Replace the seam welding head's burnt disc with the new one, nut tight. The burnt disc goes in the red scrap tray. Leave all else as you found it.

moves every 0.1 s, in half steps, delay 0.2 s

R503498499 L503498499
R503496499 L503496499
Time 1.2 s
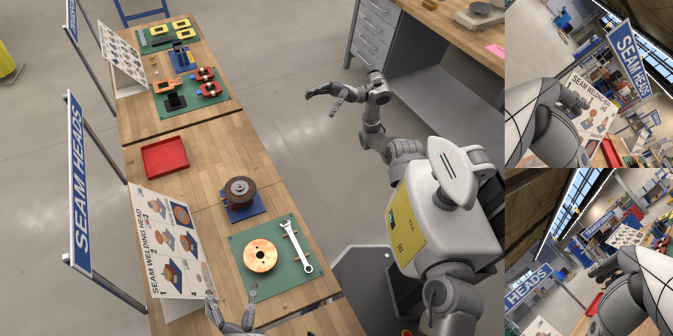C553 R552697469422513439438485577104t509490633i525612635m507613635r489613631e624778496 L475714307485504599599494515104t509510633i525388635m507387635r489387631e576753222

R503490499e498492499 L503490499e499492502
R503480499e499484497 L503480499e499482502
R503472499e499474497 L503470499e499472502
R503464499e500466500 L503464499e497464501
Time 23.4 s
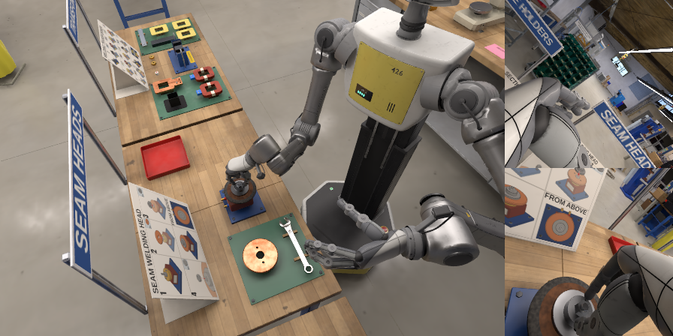C553 R473748418500600500401500516013t515530634i516571636m507547580r489543571e543740475 L532647322423504563563494577104t509510633i525388635m507387635r489387631e664686327

Rt500505499i501492498m500500499r500500499
R499498502500498500500t501508498i501491497m500500496r500500497
R499498502500484500500t501509497i502490497
R501498503498466499500t501511497i502490497r500500497
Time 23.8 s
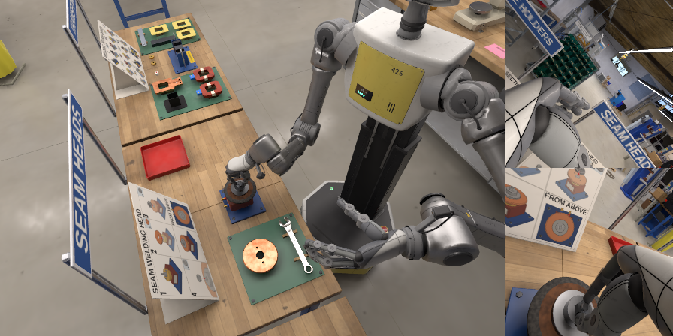C553 R473748418500600500401500516006t516534634i517566635m507547580r489543571e543740476 L532647322423504563563494577104t509510633i525388635m507387635r489387631e664686327

R501500503497446501500t501512497i502489497m500500497r500500497e462508566
R499498502499430502500t501512497i502488496m500500497r500500497e423500603
R500500504500420500500t501512496m500500497r500500497e411488612
R500500504499418497500t501512496m500500497r500501497
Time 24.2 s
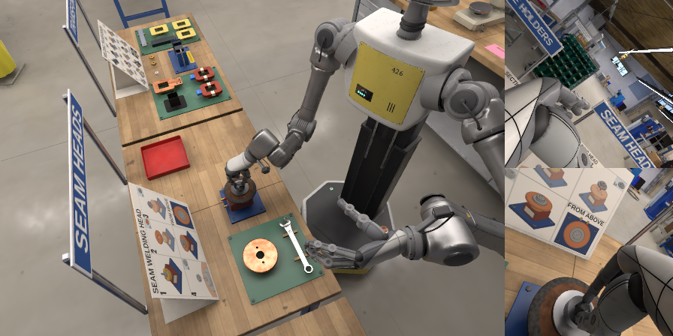C553 R473748418499600500402499480005t516535634i517565635m507547575r489543566e535742489 L532647322423503564563494577104t509510633i525388635m507387635r489387631e664686326

R501500503499424497500t501512496m500500497r500501497
R501500503498436499500t501511497m500500497r500501497
R501500503497462498500t501511497m500500497
R501500503497486498500t501511497m500500497r500501498
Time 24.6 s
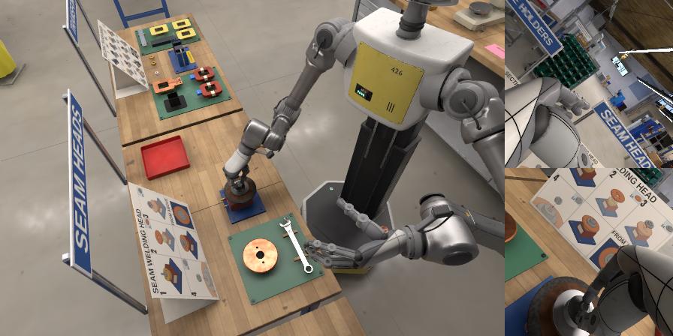C553 R472748418499600501423500436005t516536634i517565635m507548572r489544563e525739503 L532647322423504563563494577104t509510633i525388635m507387635r489387631e664686327

Rt501511497m500501498
Rt501512497m500501498r500502499
Rt501509498i501491498m500501499
Rt500503499i500497499m500499500r500499500
Rt500499500i500501500m500499501
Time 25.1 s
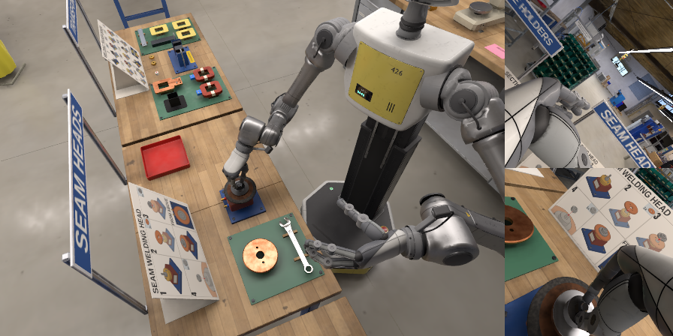C553 R472748418500600500431500428006t516535634i517566635m507549568r489546561e522737507 L532647322423504563563494577104t509510633i525388635m507387635r489387631e664686327

R501500503
Rt500499500
Rt500499500i500501500
Rt500498500i500502500
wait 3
R501498507i500501500e493496505
R503498527500504500500
R506498545501510498500
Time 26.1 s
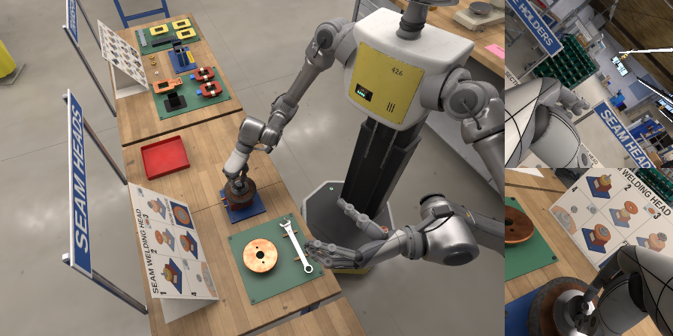C553 R473748418500600500431500428010t516532634i517569635m507548569r489545561e522737508 L532647322423503563563494577104t509510633i525388635m507387635r489387631e664686327

R507498525501514498500i500497499
R507498492500516500500i500493499
R513498473500514500500i501493499
R521498471500514500500i501493499
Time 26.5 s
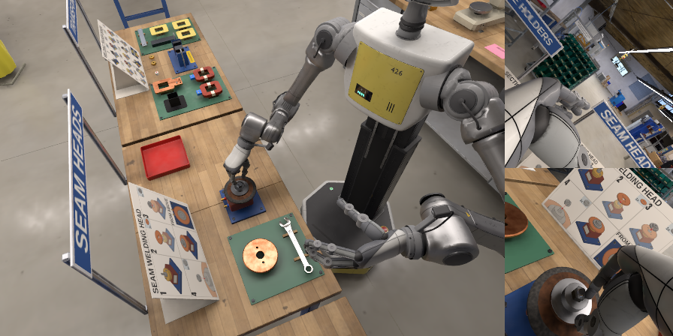C553 R473748423500600500425500433012t516532634i516574636m507548569r489545561e524738511 L532647322423504563563494577104t509510633i525388635m507387635r489387631e665686326

R534498476500514500500i502491498
R533498482500514500500i502488498
R496498475500514500500i502487497
R454500467500514500500
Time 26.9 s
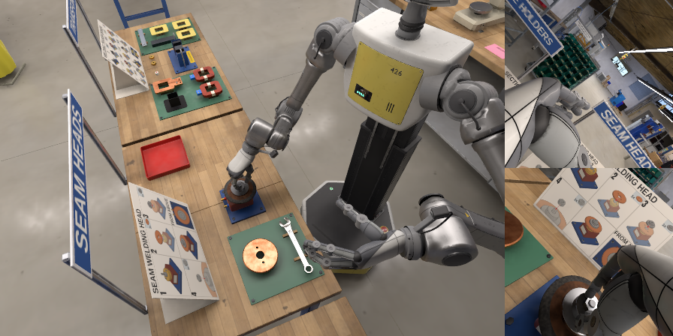C553 R477748417500600500419500442013t516532634i516574636m507548569r489545561e527740503 L531648322423504563563494577104t509510633i525388635m507387635r489387631e664686327

R455500486500514500500i500502500m500501503r500499504
R481500517500514500500t500499500i499506501m500499504r500499506
R493498533500514500500r500499506
R487498539501514503500i499504501m500500502r500500505
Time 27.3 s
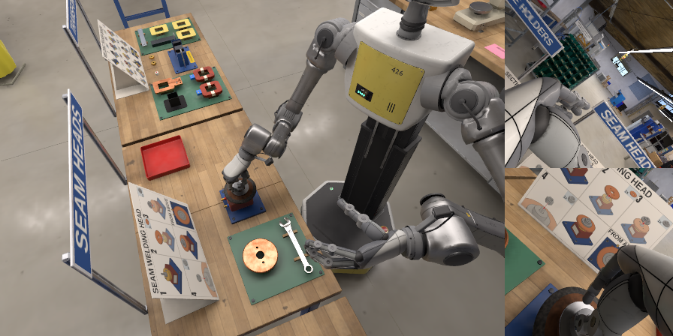C553 R472748413501600500413501450009t515531634i518565634m507548570r489544563e525739496 L531647322423504563563494577104t509510633i525388635m507387635r489387631e664686327

R474498534499514502500m500500502
R473500526500514500500t501504500m500500502
R513498526500514500500m500500502
R556496527500514500500m500500502e536514509
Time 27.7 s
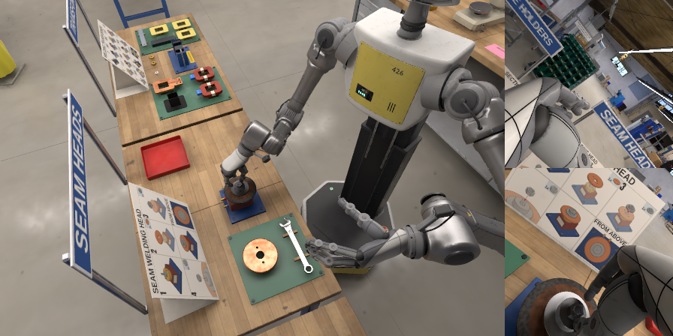C553 R468748420501600500408500461013t515530634i517571635m507547574r489544569e527740498 L532647322423504563563494577104t509510633i525388635m507387635r489387631e664686326

R550496510502514501500t500499500m499500502r500500501
R515498486502514501500t500499500m499500502r500500502
R502498469500514500500m500500502e483490465
R506500465501514498500m500500502e475488472
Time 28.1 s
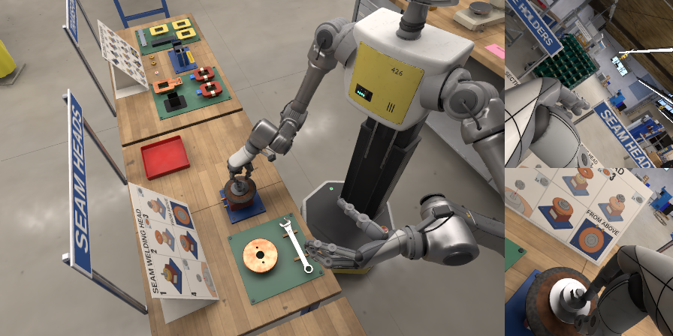C553 R475747422500600500405500470012t515531634i516572636m507547576r489544569e532742499 L532647322423503563563494577104t509510633i525388635m507387635r489387631e664686326

R520500470501512498500i501495499m500500502e487492474
R523500476500508500500i501493499m500500502e498496476
R487498479i501491499m500500502e473488482
R446498485i501492499e454480488
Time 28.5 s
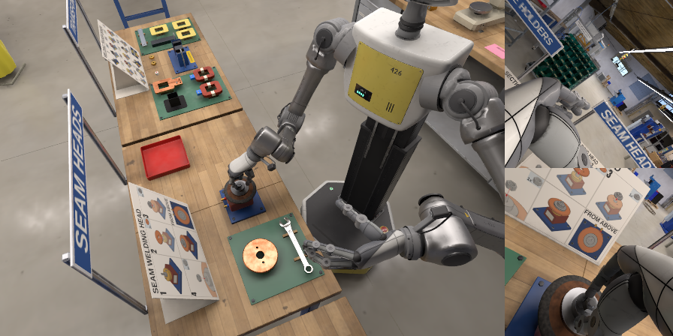C553 R477748415500600500402500480014t515531634i516574636m507547578r489544571e529740492 L531648322423504563563494577104t509510633i525388635m507387635r489387631e664686327

R454500504i500499500e468486500
R489502524i499502500
R504498534i499503500
R497498542
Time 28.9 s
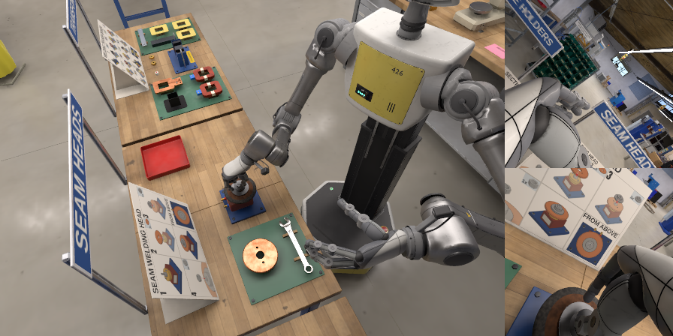C553 R471748414501600500402501480012t515529634i517569635m507547580r489544571e524738492 L531648322423504563563494577104t509510633i525388635m507387635r489387631e664686327

R481498537t501503499
R479500529t501504499
R517500523t501505499
R559498518t500501500
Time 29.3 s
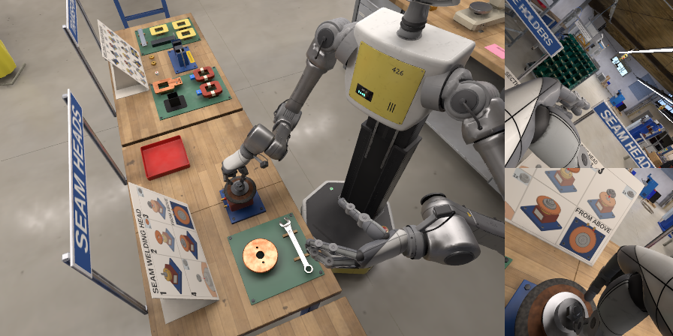C553 R468748421500600500402500480012t515530634i516570635m507547580r489544571e524738497 L532647322423504563563494577104t509510633i525388635m507387635r489387631e664686327

R548496500
R512496484m500500501
R495498472
R503500467e489494471
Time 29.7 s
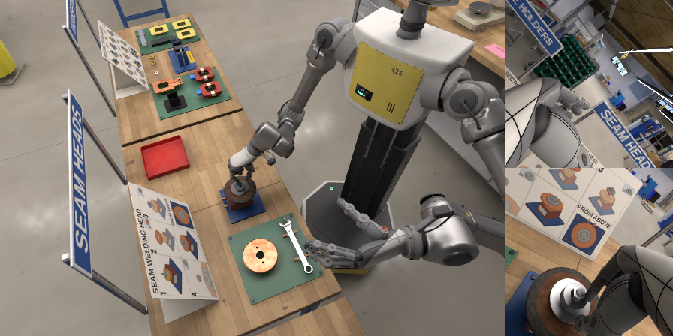C553 R476747422500600500402500480012t515531634i516571635m507547580r489544571e529740499 L532647322423503563563494577104t509510633i525388635m507387635r489387631e664686327

R519502467i501496500e499498474
R524498474i501493499e503498479
R488498481i501492499e486490480
R447500488i501493499e466484483
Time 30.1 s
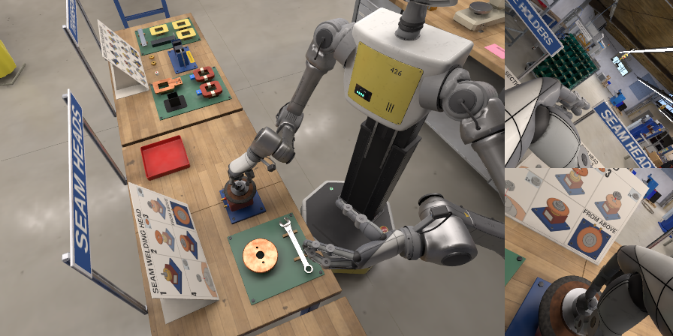C553 R476748415500600500402500480014t515531634i516575636m507547581r489544571e527740493 L531648322423504563563494577104t509510633i525388635m507387635r489387631e664686326

R453500506i500499500e474490497
R487500523i500502500e497500514
R504498534e505504524
R495498541
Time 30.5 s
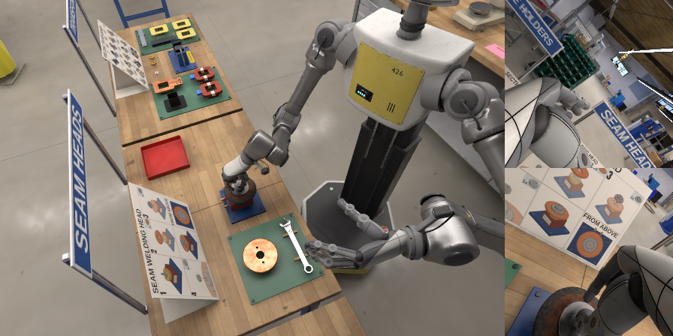C553 R470748413501600500402501479012t515530634i517568635m507547581r489544571e523738491 L532647322423504563563494577104t509510633i525388635m507387635r489387631e664686326

R481498537
R478500531
R516500525t501505499
R556498518t500502500
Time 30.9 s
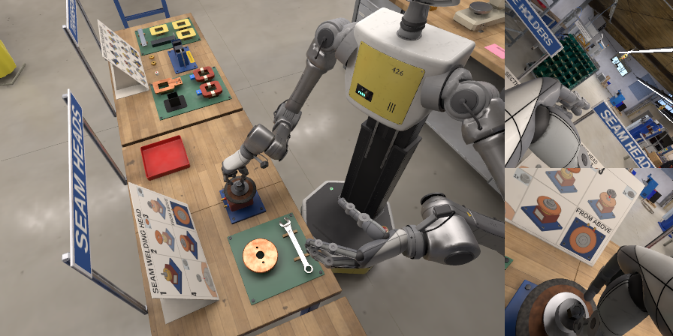C553 R468748421500600500402500480013t515529634i517570635m507547581r489544571e524738497 L532647322423504563563494577104t509510633i525388635m507387635r489387631e664686326

R548496500
R513496482t500499500
R496498470
R503500467
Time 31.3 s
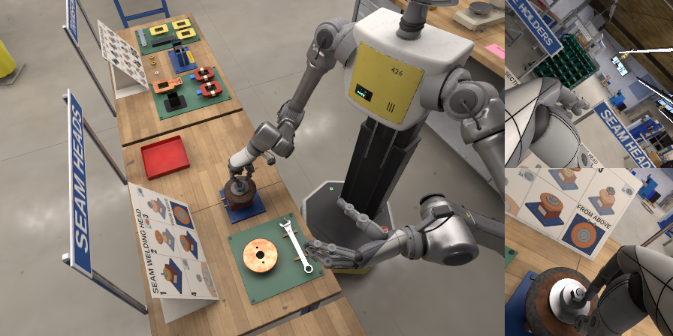C553 R476747422500600500402500480012t515531634i516572636m507547581r489544571e528740499 L532647322423503563563494577104t509510633i525388635m507387635r489387631e664686326

R520500470i501495499e499496477
R523498476i501493499
R486498480i501492499
R445500487i500493499
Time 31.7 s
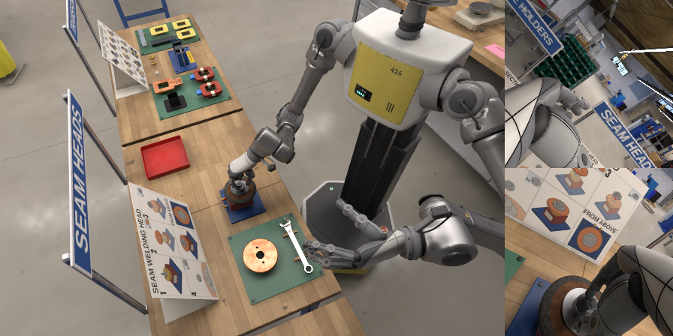C553 R477748415500600500402500480014t515531634i516575636m507547581r489544571e527739493 L531647322423504563563494577104t509510633i525388635m507387635r489387631e664686327

R454500504i500499500
R489500524i499502500
R504496534
R495498541
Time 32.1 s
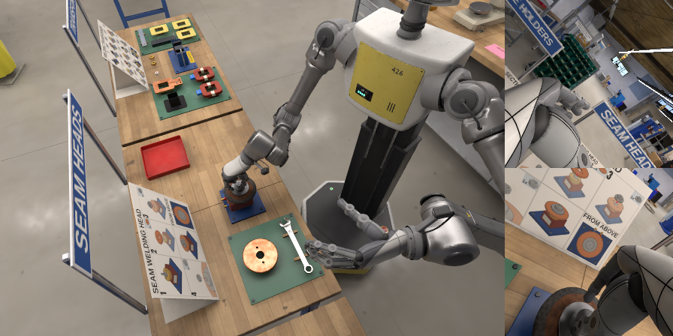C553 R470748413501600500402501479011t515530634i517568635m507547581r489544571e524738491 L532647322423504563563494577104t509510633i525388635m507387635r489387631e664686327

R481498537
R476500530t501504500
R498500520t501505500
R524498514t500502500e508506509
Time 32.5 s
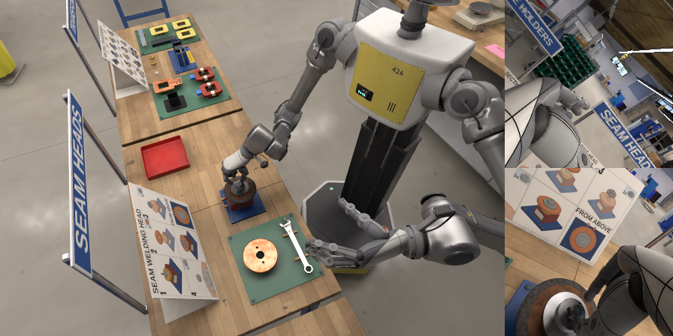C553 R468748421500600500402500480013t515529634i516570635m507547581r489544571e524738497 L532647322423504563563494577104t509510633i525388635m507387635r489387631e664686327

R528496507e508504507
R513496505t500499500
hold
hold
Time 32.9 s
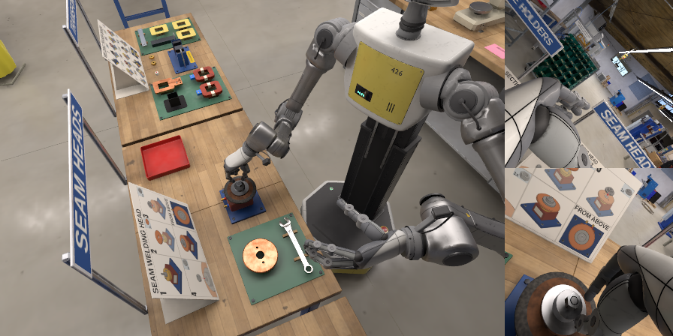C553 R472747422500600500402500480011t515532634i516570635m507547581r489544571e526739499 L532647322423503563563494577104t509510633i525388635m507387635r489387631e664686327

hold
hold
R521498507500502500500
R534498508
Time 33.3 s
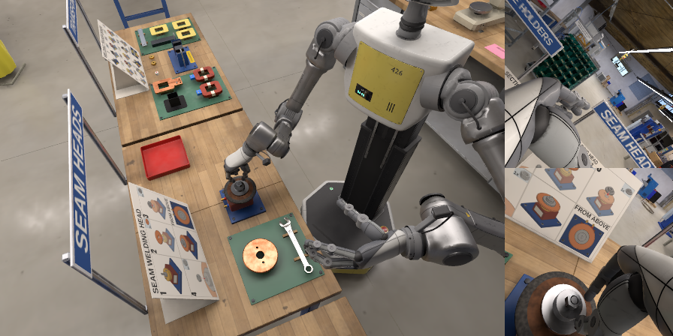C553 R472747422500600500402500480012t515531634i516570635m507547581r489544571e526739499 L532647322423504563563494577104t509510633i525388635m507387635r489387631e664686327

R521498496
R497498480
R494498471498500499500
R503498467
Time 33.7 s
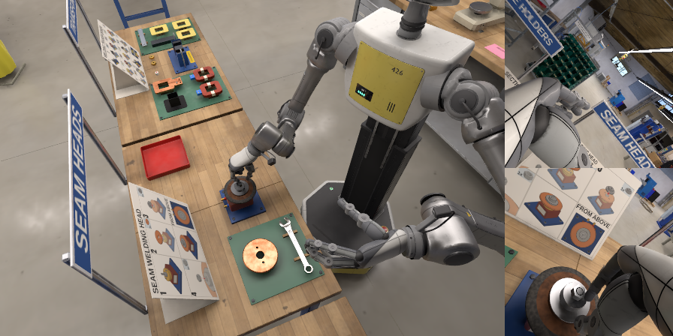C553 R476747422500600500402500481012t515531634i516571635m507547581r489544571e528740499 L532647322423503563563494577104t509510633i525388635m507387635r489387631e665686327

R518498469
R522498473i501494500
R486498480i501492499
R445500487i501493499e461482484
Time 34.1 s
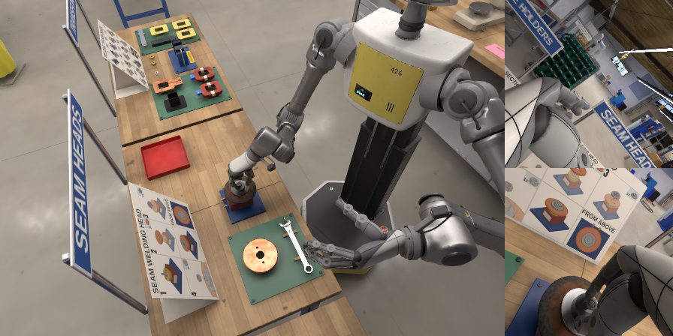C553 R476747415500600500402500481014t515531634i515576636m507547581r489544571e528739493 L531647322423504563563494577104t509510633i525388635m507387635r489387631e664686327

R453500506i500499500
R489500524i500502500
R504498534
R498498540
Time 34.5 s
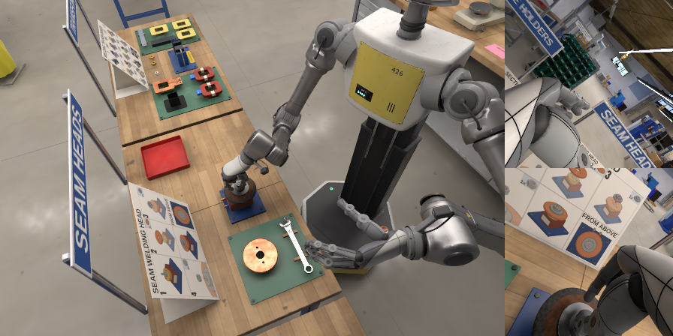C553 R470748413501600500402501480012t515530634i517569635m507547581r489544571e524738491 L531647322423504563563494577104t509510633i525388635m507387635r489387631e664686326

R481498537
R478500531t501505499
R517500523
R557498517
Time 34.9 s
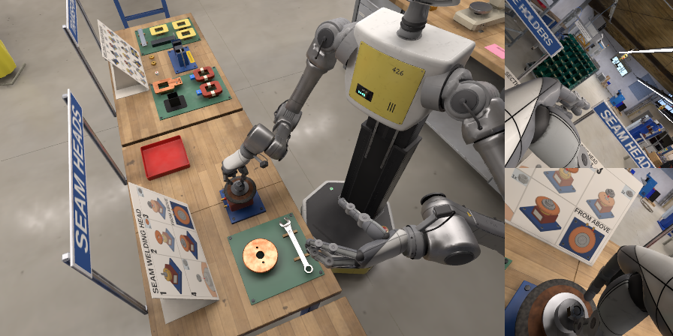C553 R469747420500600499402500481014t515528635i517570635m507547581r489544571e524739496 L532647322423504563563494577104t509510633i525388635m507387635r489387631e664686326

R548496500t500499500
R512496484
R495498472
R503500467e489492471
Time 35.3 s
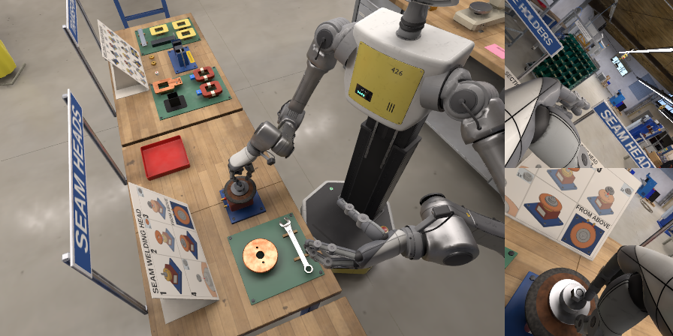C553 R476747422500600500402500481012t515531634i516572635m507547581r489544571e529740498 L532647322423503563563494577104t509510633i525388635m507387635r489387631e664686327

R520500470i501496499
R523498476i501494499
R486498480i501492499
R446500485
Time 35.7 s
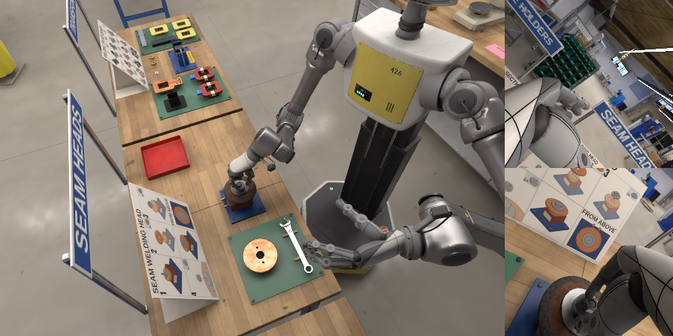C553 R477747415500600500402500481014t515530634i516574636m507547581r489544571e528739492 L531647322423504563563494577104t509510633i525388635m507387635r489387631e664686327

R454500504i500499500
R489500524i499502500
R504498534
R497498542
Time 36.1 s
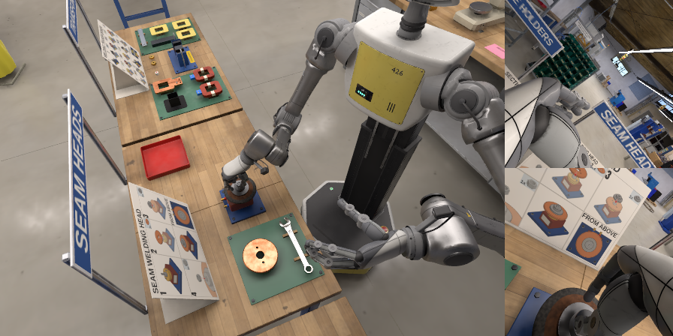C553 R470748413501600500402501480012t515530634i517569635m507547581r489544571e524738491 L532647322423504563563494577104t509510633i525388635m507387635r489387631e664686327

R481498537t501504500
R479500529
R517498523t501505499e506504517
R559496518e525512517
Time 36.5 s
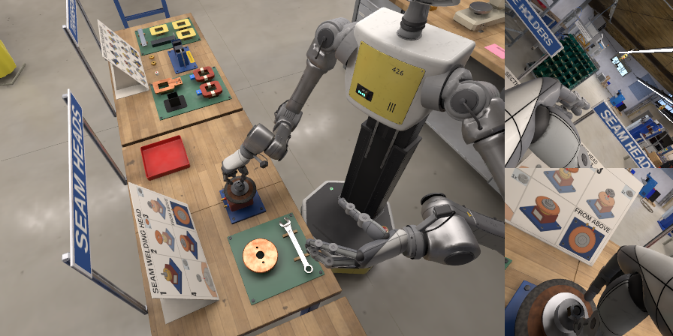C553 R469747420500600500402500481014t515529635i516570635m507547581r489544571e525739496 L532647322423504563563494577104t509510633i525388635m507387635r489387631e664686327

R547496502t500499500
R512498484
R495500472
R503500467
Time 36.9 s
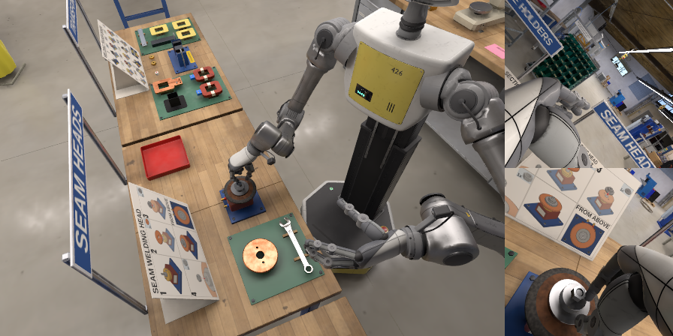C553 R476747422500600499402500481012t515532634i516571635m507547581r489544571e528740499 L532647322423503563563494577104t509510633i525388635m507387635r489387631e664686327

R518498469i501496500
R524496474i501494499
R486498480i501493499
R445500487i501493499
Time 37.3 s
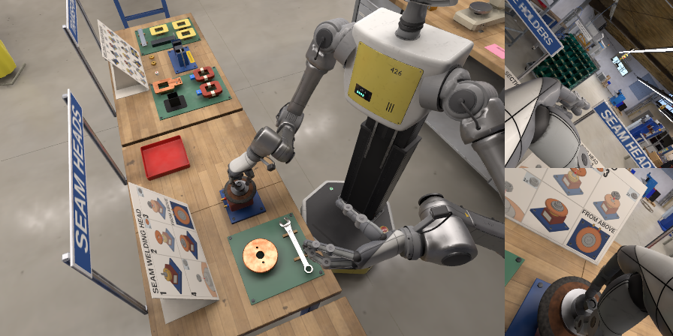C553 R476747415500600500402500481014t515531634i516575636m507547581r489544571e527739493 L531648322423504563563494577104t509510633i525388635m507387635r489387631e664686327

R453500506i500499500
R489500524i500501500
R504498534i499502500
R497500542t500502500
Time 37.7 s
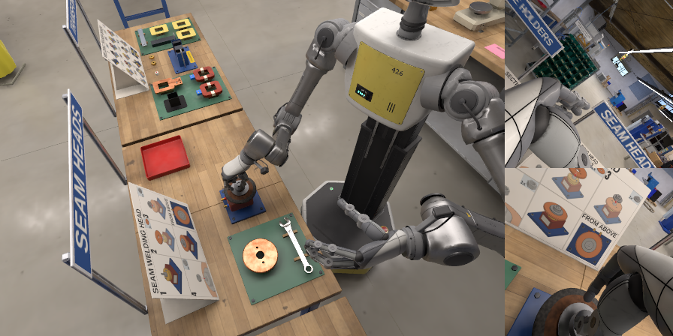C553 R470747413501600500402501480012t515529634i517568635m507547581r489544571e524738490 L532647322423504563563494577104t509510633i525388635m507387635r489387631e664686327

R483500538e487498527
R478500531t501505499
R517498523t501505499
R557498517t500502499
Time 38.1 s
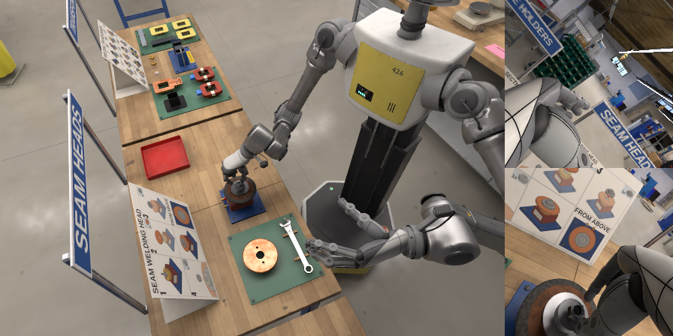C553 R469747420500600500402500481013t515529635i516570635m507547581r489544571e525739496 L532647322423504563563494577104t509510633i525388635m507387635r489387631e664686326

R548496500t500499500
R512496484
R495498472
R503500467
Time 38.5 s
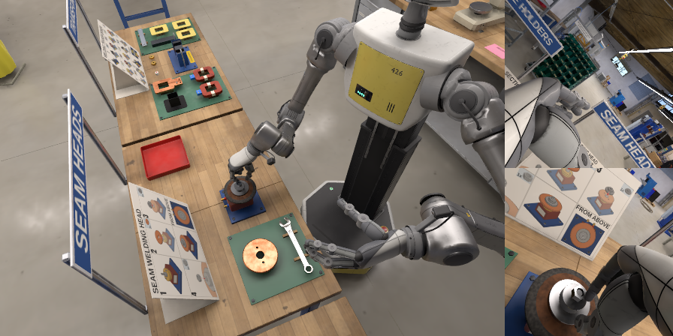C553 R475747421500600500402500481012t515531634i516572636m507547581r489544571e528740497 L532647322423503563563494577104t509510633i525388635m507387635r489387631e664686326

R518500469
R524498474i501494499
R489498480i501493499
R445500487i501494499e461480487
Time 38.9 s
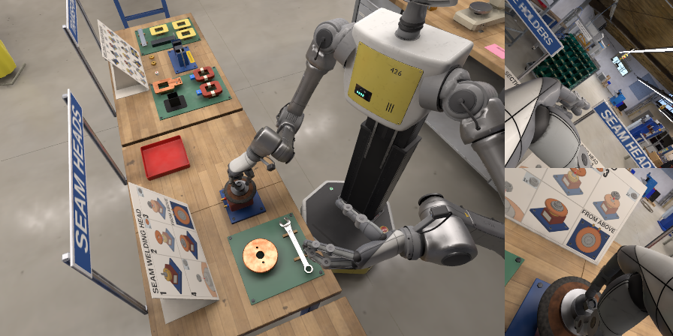C553 R476747415500600500402500481014t515531634i515575636m507547581r489544571e528740493 L531648322423504563563494577104t509510633i525388635m507387635r489387631e664686326

R453500506i500499500
R489500524i500501500
R504498534
R495498541
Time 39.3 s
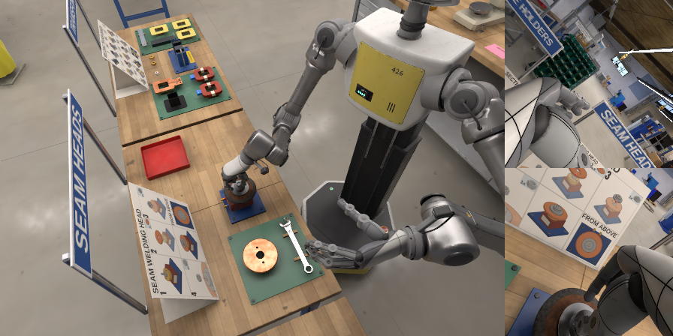C553 R470747413501600500402501480012t515530634i517569635m507547581r489544571e524737491 L532647322423504563563494577104t509510633i525388635m507387635r489387631e664686327

R481498537t501503500
R476500530t501505499
R497500521t501506499
R527498513
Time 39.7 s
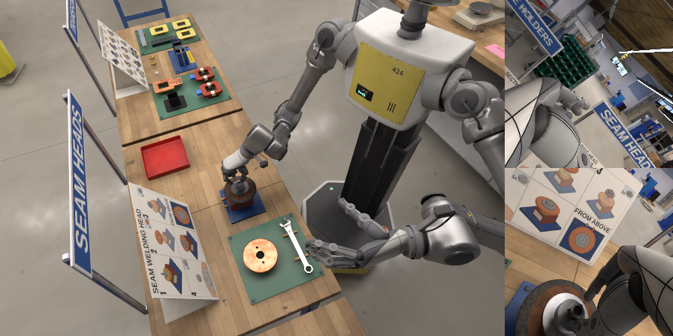C553 R468747421500600500402500481013t515529634i517570635m507547581r489544571e524738497 L532647322423504563563494577104t509510633i525388635m507387635r489387631e664686327

R530496508t500500501
Rt500499500
hold
Rt500499500
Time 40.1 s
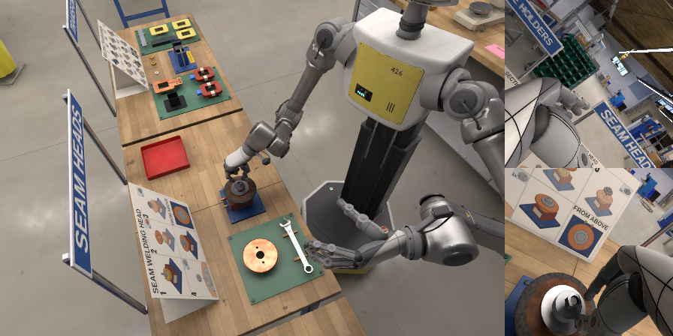C553 R472747422500600499402500481011t515532634i517570635m507547581r489544571e526739498 L532647322423503563563494577104t509510633i525388635m507387635r489387631e664686327

hold
hold
R519498506
R534498505502500501500
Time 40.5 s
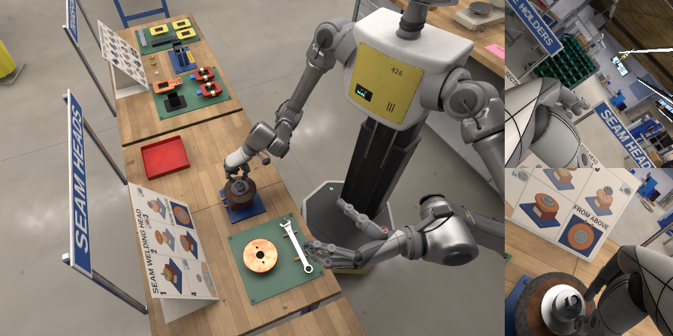C553 R472747422500600500402500481012t515530634i517570635m507547581r489544571e526739498 L531647322423504563563494577104t509510633i525388635m507387635r489387631e664686326

R522498494
R497498480
R494500471e483492474
R504500465
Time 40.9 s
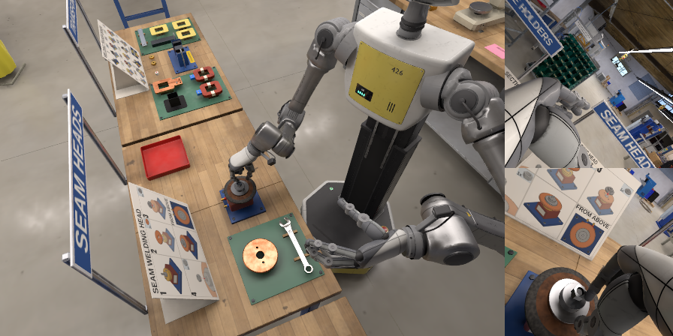C553 R476747422500600501402500481012t515530634i516570635m507547581r489544571e529740498 L532647322423503563563494577104t509510633i525388635m507387635r489387631e665686327

R518498469
R523498476
R485498482i500495500
R442500488i500498500
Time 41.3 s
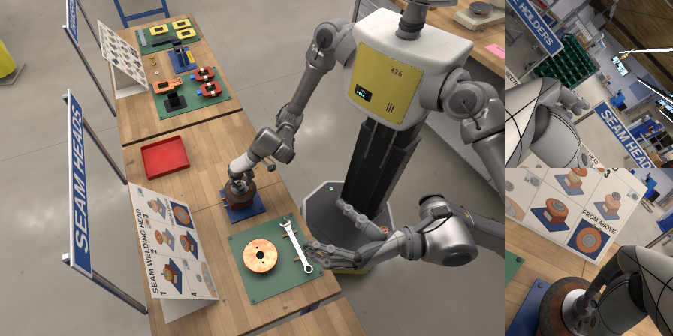C553 R477747415500600501402500481013t515530634i516573636m507547581r489544571e527739493 L531648321423504563563494577104t509510633i525388635m507387635r489387631e664686326

R453500506i499500500
R490500522i500501500
R504498534
R496498539
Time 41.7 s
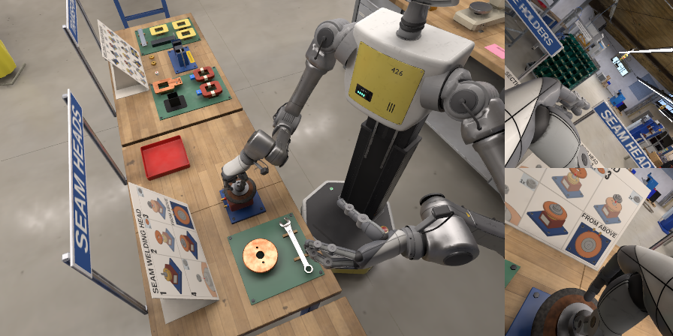C553 R470747413501600501402501480012t515530634i516570635m507547581r489544571e524738490 L531647322423504563563494577104t509510633i525388635m507387635r489387631e664686326

R482498536t501504499
R475500527t501505499
R498500520t501505499e496500516
R526498515t500502500
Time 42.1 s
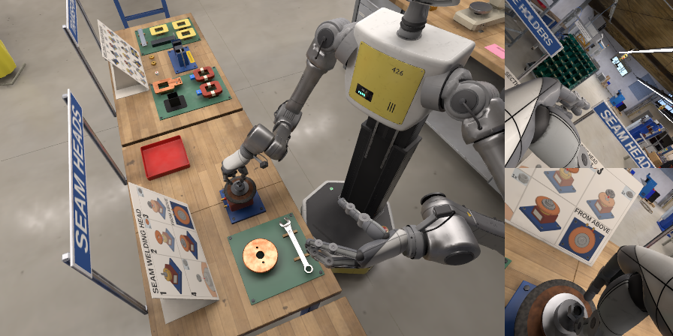C553 R468747421500600500402500481013t515530634i517570636m507547581r489544571e524738496 L532647322423504563563494577104t509510633i525388635m507387635r489387631e664686326

R529496510t500499500
hold
hold
hold
